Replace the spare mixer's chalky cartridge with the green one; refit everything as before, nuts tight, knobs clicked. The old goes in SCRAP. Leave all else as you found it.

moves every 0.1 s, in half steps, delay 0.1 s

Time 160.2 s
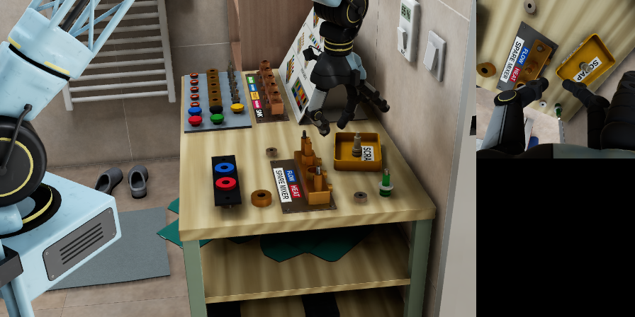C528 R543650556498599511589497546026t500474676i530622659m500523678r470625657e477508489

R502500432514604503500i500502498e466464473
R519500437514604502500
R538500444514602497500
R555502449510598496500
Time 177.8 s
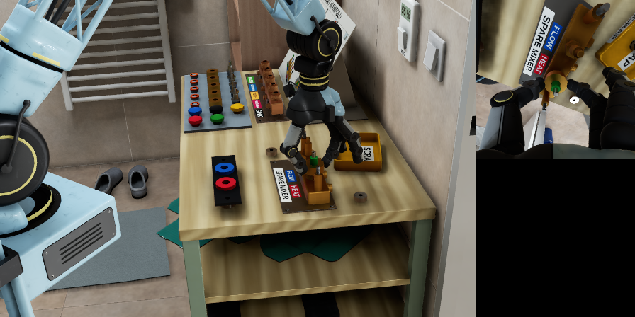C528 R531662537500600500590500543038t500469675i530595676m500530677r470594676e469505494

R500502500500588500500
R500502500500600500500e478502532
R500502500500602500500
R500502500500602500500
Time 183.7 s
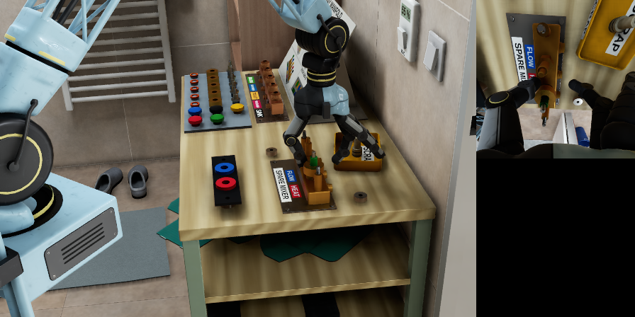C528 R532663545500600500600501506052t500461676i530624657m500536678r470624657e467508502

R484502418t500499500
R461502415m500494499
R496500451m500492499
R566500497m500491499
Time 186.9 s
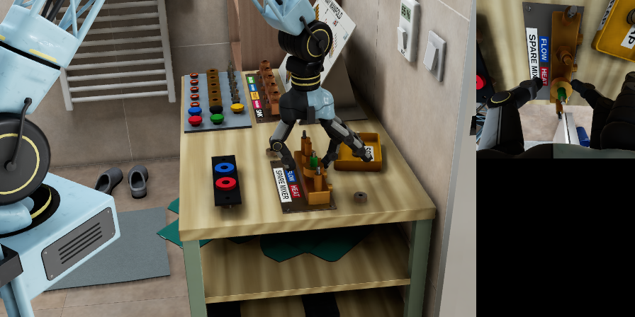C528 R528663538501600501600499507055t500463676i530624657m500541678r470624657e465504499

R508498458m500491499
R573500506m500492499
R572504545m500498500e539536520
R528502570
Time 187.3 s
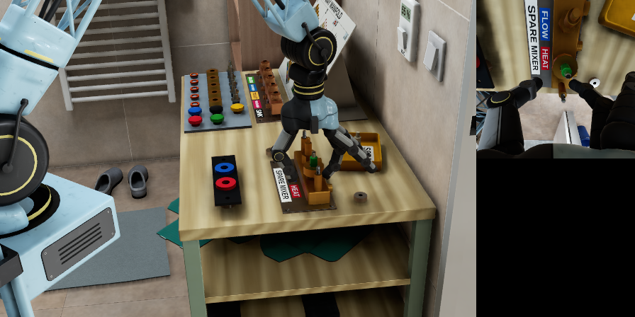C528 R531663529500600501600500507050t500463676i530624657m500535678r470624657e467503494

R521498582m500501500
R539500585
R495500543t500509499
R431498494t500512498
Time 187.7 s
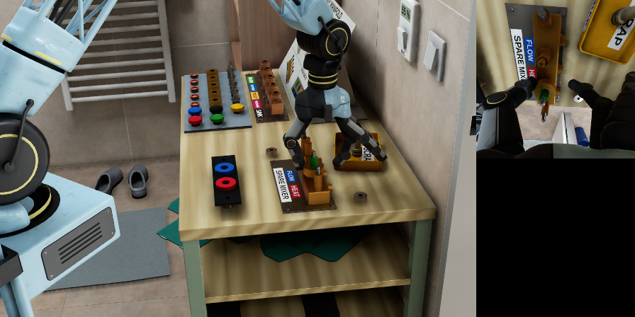C528 R537664544499600500600501507059t500453677i530624657m500535678r470624657e470510501

R426494453t500505499
R470498431t500501500
R480504416
R461502417t500499500
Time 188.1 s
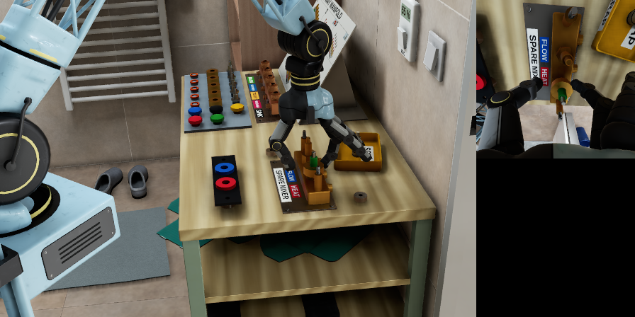C528 R528663539501600501600499507055t500463675i530624657m500542678r470624657e465504498

R490498455t500499500m500490499
R546500499m500492499
R554504531m500497500
R525502545m500501500
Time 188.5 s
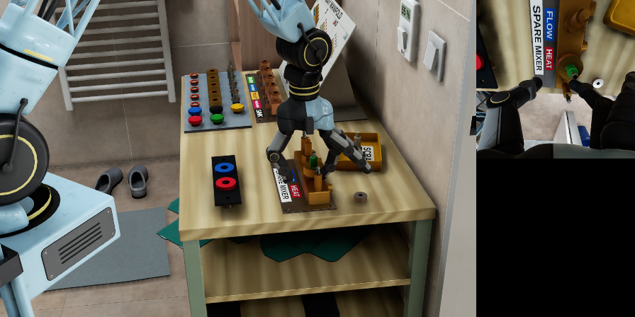C528 R528663529500600501600500507050t500462676i530624657m500535678r470624657e466502493

R502498542
R502498527
R502500512
hold
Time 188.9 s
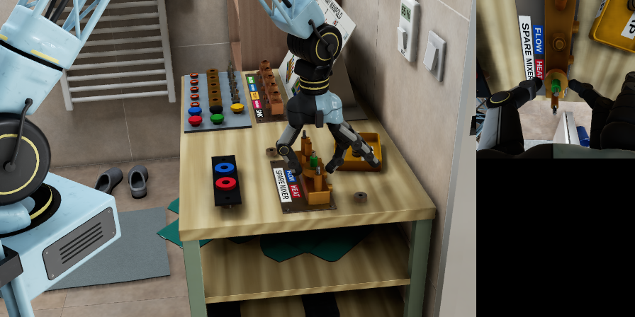C528 R531664536500600500600500507050t500462676i530624657m500536678r470624657e467505498

hold
hold
hold
hold
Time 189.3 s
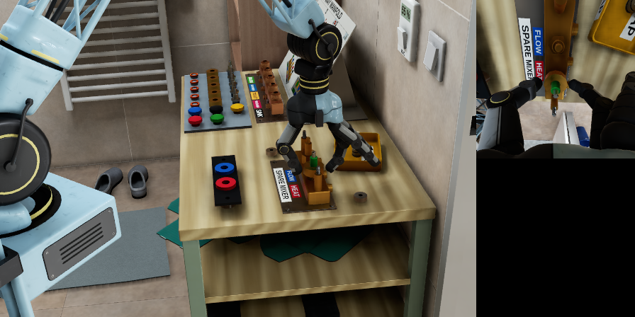C528 R531664537500600500600500507051t500462676i530624657m500536678r470624657e467505498

Rt500503500m500497500
R501500498500502500500t500505500m500496500
hold
Rt500505500m500496500
R500500500500502500500t500499500m500496500
R500498500500504500500t500501500m500499500
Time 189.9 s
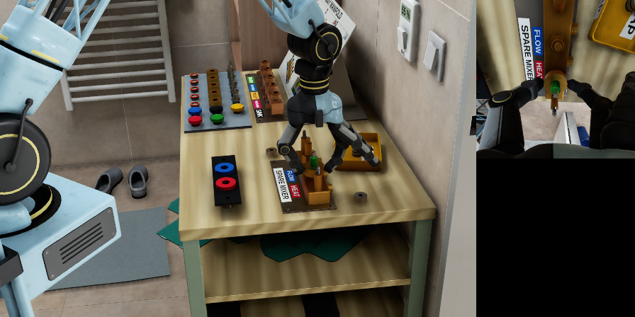C528 R531664537500600500600500506043t500466676i530624657m500532678r470624657e467505498

R500500500500518500500t500506498i500498502m500492498r500497503
R498500499500536500500t500513497i500494505m500484495r500494505
R498500499500568500500t500515496i500493506m500480494r500493506
R497500501500594500500i500492506r500492506
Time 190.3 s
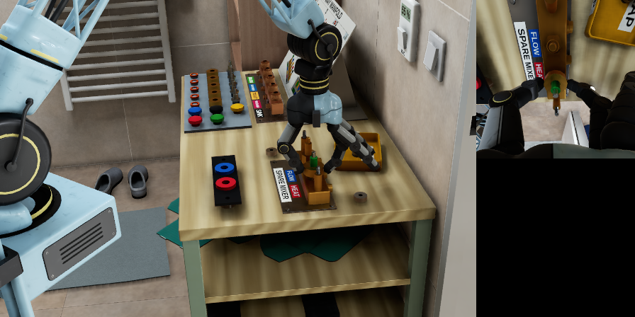C528 R531664536500600500600500492039t500467675i530623659m500530677r470622659e466505499

R497500501500606500500t500515496i500492506m500479494r500492506
R499500502500606500500i500492506r500492506
R500500504500584500500i500492505r500492505
R504498506500544500500t500514496i500492505r500492505
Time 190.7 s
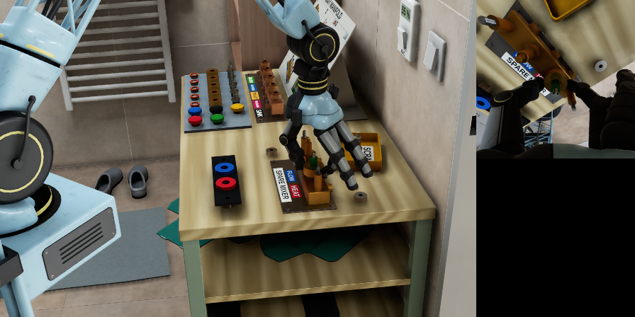C528 R530664536500600500571500430037t500468675i530613666m500529677r470613666e460506507

Ri500492505r500492505
Ri500492505m500479493r500492505
Ri500492504r500492505
Ri500495502r500493504
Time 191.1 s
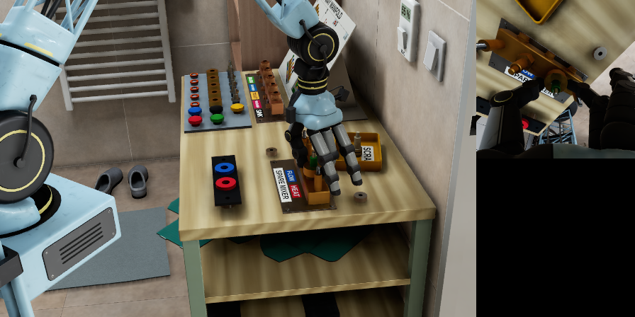C528 R530664537500600500556500417038t500468675i530604672m500529678r470604672e458507510

hold
Rt500507498i500501500m500489497r500499500
Rt500501500i500502499m500499500r500503498
Rt500499500m500501500
hold
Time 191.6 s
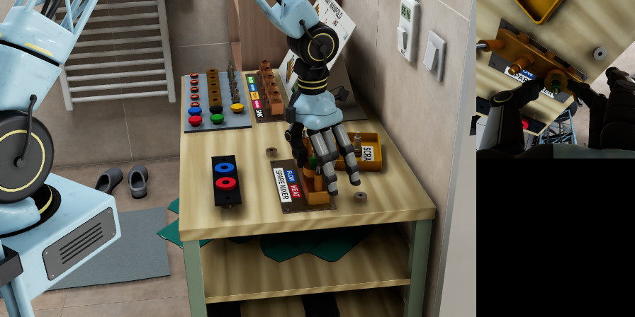C528 R530663537500600500556500417039t500468675i530600674m500530678r470598675e458507510

R502500501t500499500i500501500m500501500
Rt500499500
Rt500495500i500502499m500505500r500502499
R500498500t500490500i500512493m500510500r500513493
R500488500t500486500i500515490m500511500r500516490
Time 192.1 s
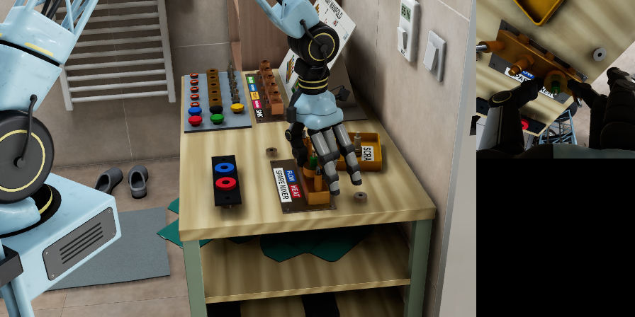C528 R530663537500600500556500417046t500464676i530602673m500534678r470601673e458507510

R500468500t500489500i500518487m500510500r500516489
R491446501500494500500t500494500i500511491r500511491
R473430502500484500500i500511491m500503500r500511491
R450434506500470500500i500508493
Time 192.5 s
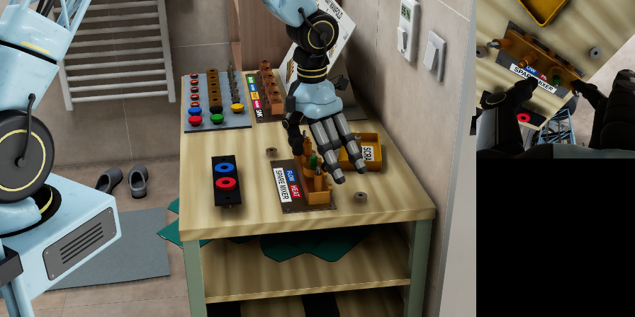C528 R529656537500600501559500419068t500453676i530617664m500544678r470617664e455504508

R428452507500456500500i500505496r500505496
R425476508498454499500i500503497r500503497
R441490506498464499500
R462498504499476502500
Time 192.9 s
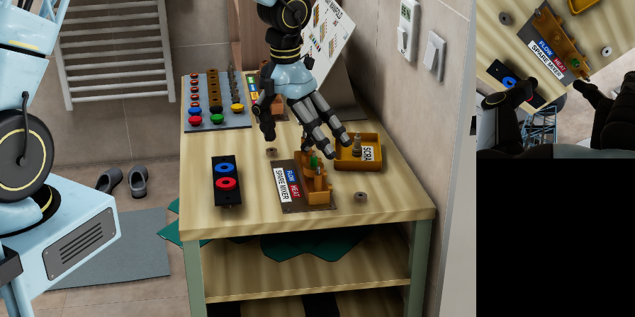C528 R516647539501600500579499439068t500453676i530623658m500545678r470624658e445495501

R478502502499486502500
R488502502499492502500
R495500502
hold
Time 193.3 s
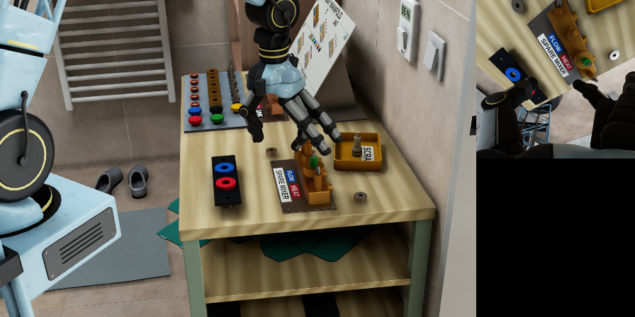C528 R511647539500600500585500447068t500453676i530624657m500545678r470625657e443493499

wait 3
Rt500497501i500499501m500503501r500498502
Rt500486504i500491508m500514503r500490508
Rt500470504i500479515m500530503r500478515
Rt500460500i500470519m500534501r500472518
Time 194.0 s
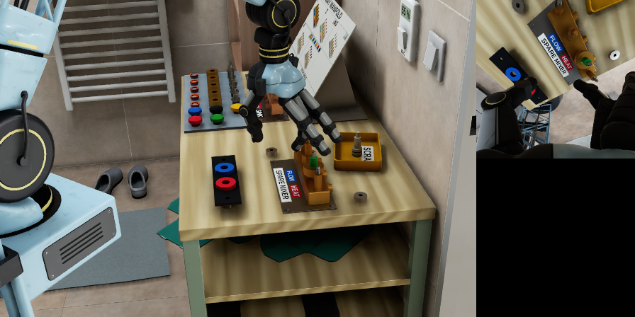C528 R511647539500600500585500447075t500450677i530623658m500548679r470623659e443493499

Rt500469498i500474514m500532497r500475514
Ri500484508m500520496r500484508
Rt500489497
Rt500494498
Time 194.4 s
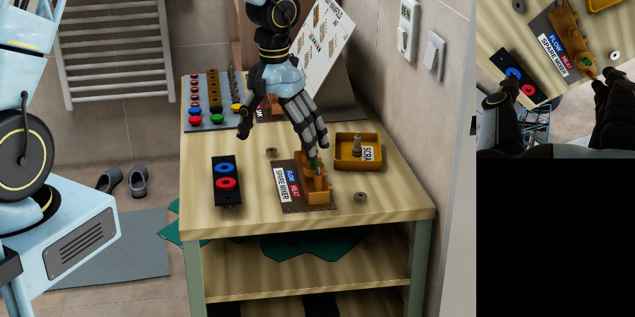C528 R511647539500600500585500447150t500413678i530593677m500586679r470594677e443493499

hold
R490500503500494500500t500501499i500496500m500496500r500496500
R472500504500484500500t500506500i500493500m500493500r500492501
R448506505500468500500t500509500i500490500m500490500r500490500
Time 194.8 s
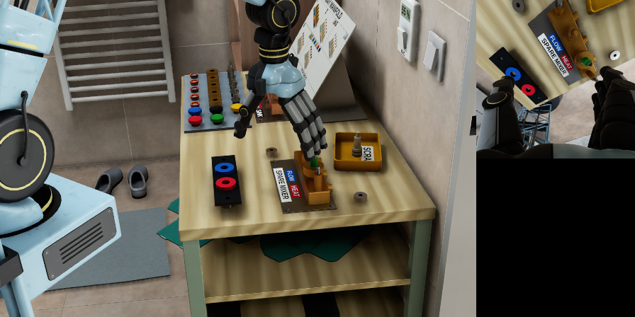C528 R511647539500600500586500448152t500408676i530590678m500589678r470590678e443493499

R426516507500454500500t500511500i500489500m500490500r500489500
R412534509500444500500t500510500i500489500m500489500r500489500
R405554511500442500500t500508500i500490500m500489500r500489500
R418556510500450500500t500506500i500490500m500489500r500489500
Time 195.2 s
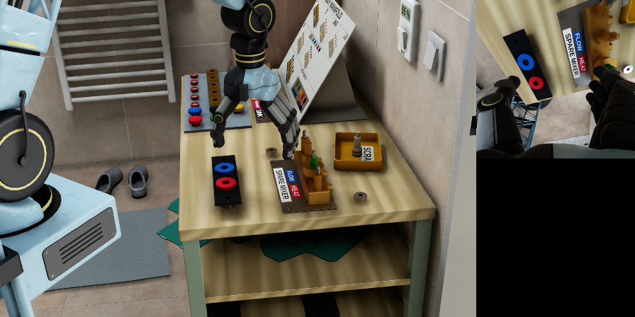C528 R497651541500600500597500476133t500420677i530577679m500576678r470577678e439491497

R443544507502464501500t500506500i500490500m500489500r500489500
R466528503502478501500t500506499i500490499m500489500r500489500
R482518501500488500500t500508499i500490499m500489500r500489500
R491510501t500508499i500489500m500489500r500489500
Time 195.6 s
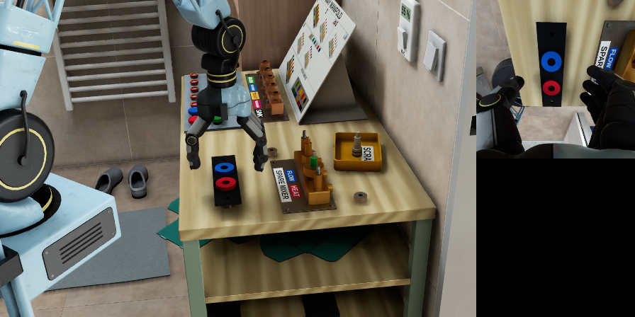C528 R484660542500600500600500504113t500427677i530565678m500563678r470564678e440492500

R496504500t500509500i500489500m500488500r500489500
Rt500509500i500488500m500488500r500488500
Rt500510500i500489500m500495500r500495500
Rt500511500i500495500m500495500r500495500
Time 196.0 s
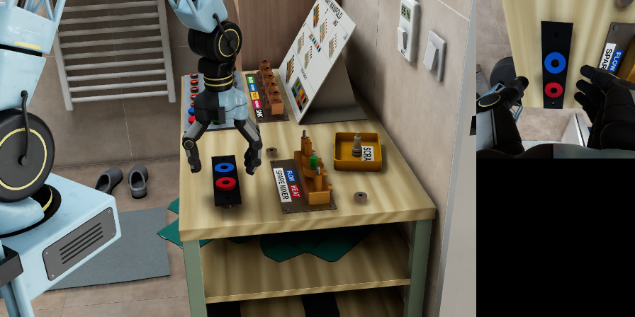C528 R483661543500600500600500506090t500436676i530552678m500550678r470551678e440493501

Rt500511500i500496500r500496500
Rt500510500
Rt500500499i500499500r500499500
Rt500503500i500496500m500497500r500497500
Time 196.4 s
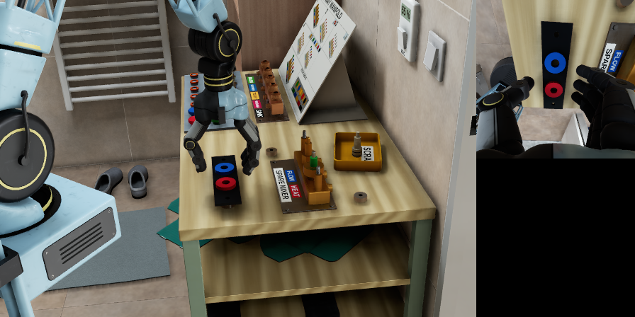C528 R483661543500600500600500506075t500447676i530546678m500545678r470545678e440493501

Ri500499500m500499500r500499500
R498508499500498500500t500505500i500498500m500499500
R496522498t500505500
R496534498t500502500m500499500r500499500
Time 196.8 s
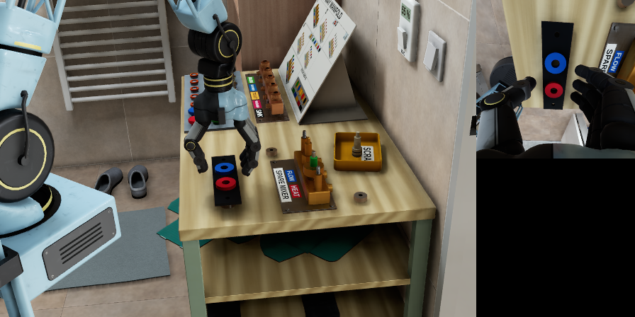C528 R483663543500600500600500507070t500450676i530544678m500544678r470544678e440493501

R500538500t500505499i500497499m500497499r500497499
R500532500500502500500t500501500i500500501m500499500r500499500
R501522498t500502500i500501500
R501510498m500501500r500501500
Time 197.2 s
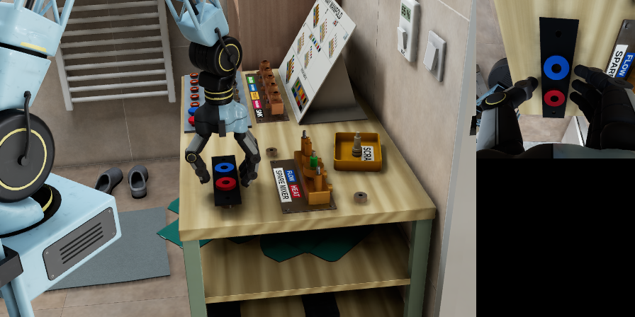C528 R482670543500600500600500506065t500454676i530543678m500542678r470542678e444497505

R500504500
hold
hold
hold
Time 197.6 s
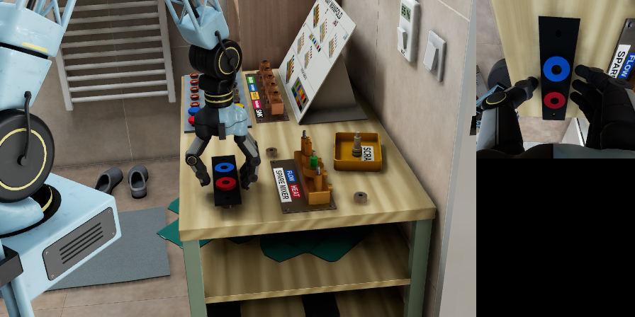C528 R482671542500600500600500506066t500454676i530544678m500543678r470543678e444498506

R501500498
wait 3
Rt500503500i500497500m500497500r500497500
Rt500507500i500493500m500493500r500493500
Rt500510500i500490500m500490500r500490500
Rt500501500i500499500m500499500r500499500
Rt500506499i500498500m500498500r500498500
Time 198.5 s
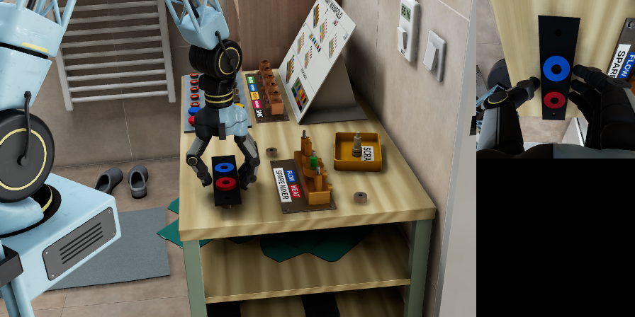C528 R482671542500600500600500506056t500459676i530539678m500538678r470538678e444498506

Rt500510498i500497499m500496499r500496499
R500496500t500515497i500493499m500493499r500493499
R502492501
R513484501t500514497i500491499m500490499r500491499
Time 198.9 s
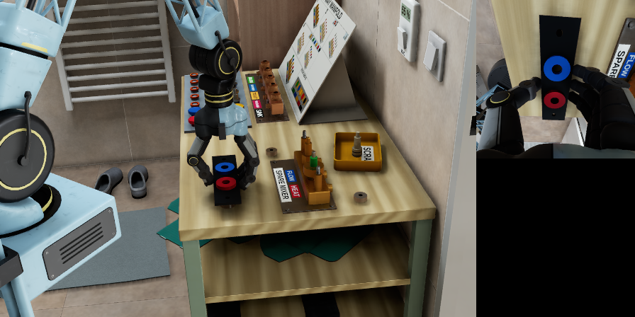C528 R482670542500600500600500506052t500462676i530537678m500537678r470537678e444498506

R528472501m500490498
R550454503r500491498e510486465
R571438505m500491498e512484460
R588428506e511486461
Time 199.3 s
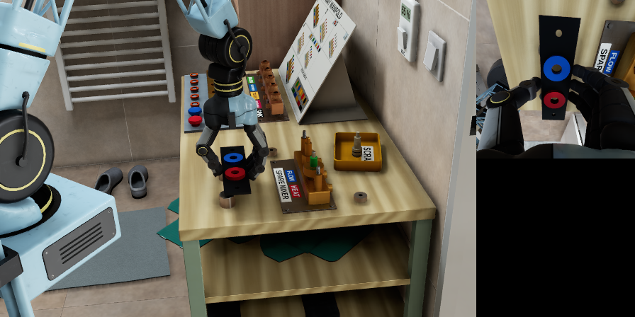C528 R490663543500600500600500506051t500462676i530537678m500536678r470536678e445496502

R598424508e512492470
R605430508e520500478
R607442507e529508488
R602464505e537516500
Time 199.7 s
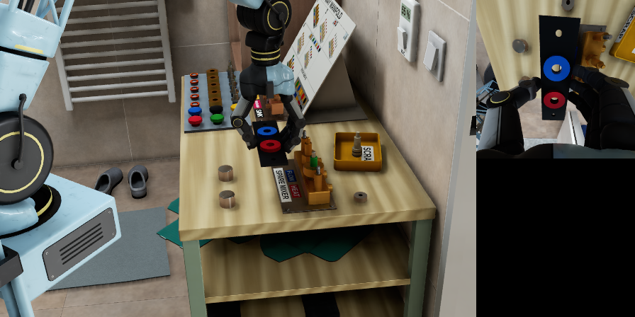C528 R510648544500600500600500506051t500462676i530536678m500536678r470536678e448494496

R590486507
R573510506
R554526505
R530530501
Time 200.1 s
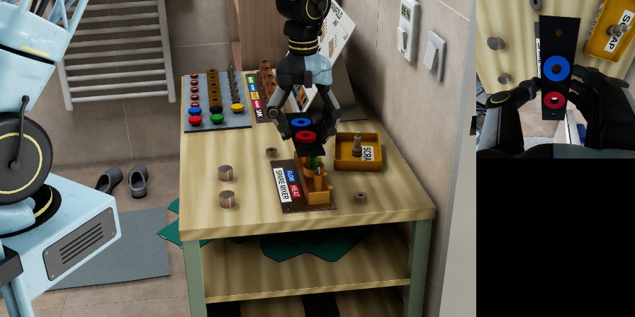C528 R528647545500600500600500506051t500462676i530536678m500536678r470536678e456498497

R511524500
R502514501
hold
R500502500
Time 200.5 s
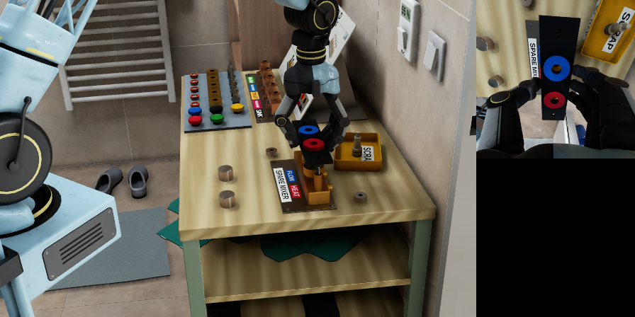C528 R530651546500600500600500506051t500462676i530536678m500536678r470536678e460502499

hold
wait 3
R500500500500498500500
R500502500
R500508500500498500500
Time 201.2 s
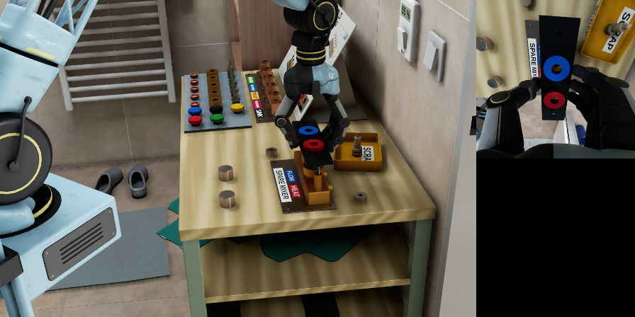C528 R530652545500600500600500507051t500462676i530536678m500536678r470536678e461502499

R500514500
R500514500
R500512500
R498508499
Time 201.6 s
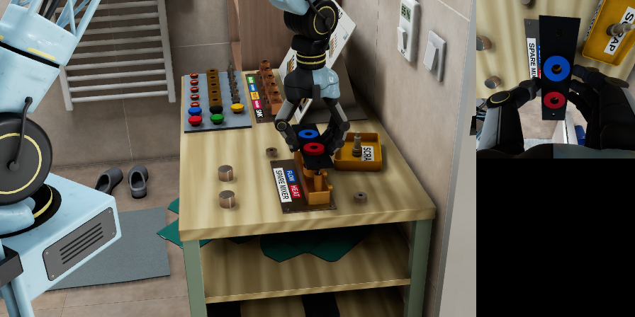C528 R531654546500600500600500508051t500462676i530536678m500536678r470536678e462503500

R498508499
R500506500
R500506500
R500506500
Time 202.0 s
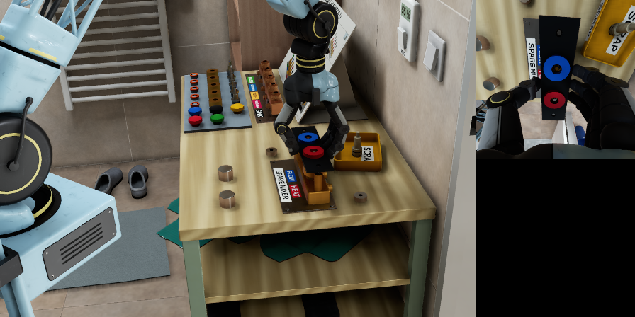C528 R530656545500600500600500508051t500462676i530536678m500536678r470536678e462504500

R500508500
R500508500
R500508500
R500508500
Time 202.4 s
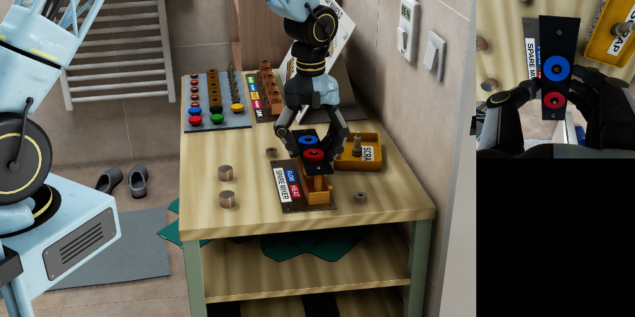C528 R530658546500600500600500508051t500462676i530536678m500536678r470536678e463505501

R500508500
hold
R499502497
hold
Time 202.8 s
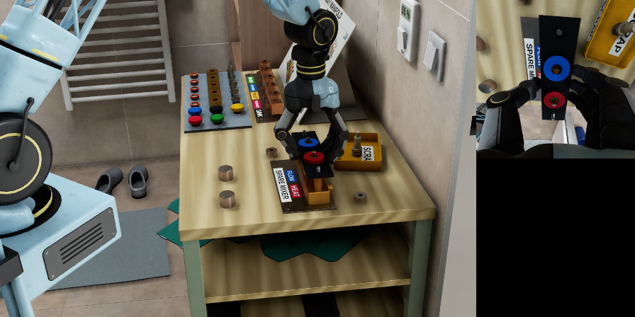C528 R531659546500600500600500508051t500462676i530536678m500536678r470536678e464505502

R500502500
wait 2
Rt500511498i500494499m500494499r500494499
Rt500504500i500498500m500498500r500498500
Rt500499500i500501500m500501500r500501500
hold
Rt500499500i500501500m500501500r500501500
Ri500501500m500501500r500501500
Rt500497500i500503500m500503500r500503500
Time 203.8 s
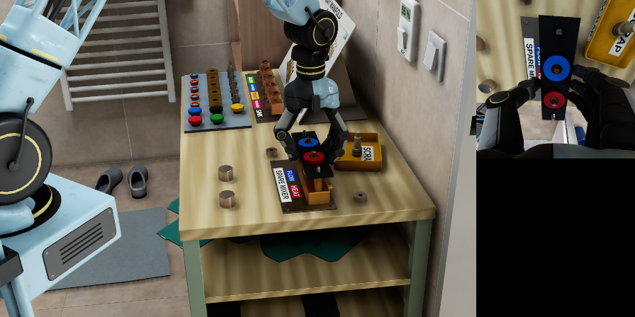C528 R530659545500600500600500508054t500460676i530538678m500538678r470538678e464505502

R500496500t500493500i500506500m500507500r500507500
R500484500t500489500i500509500m500509500r500510500
R501468498t500488500i500511500m500511500r500511500
R507452494502508501500t500492500
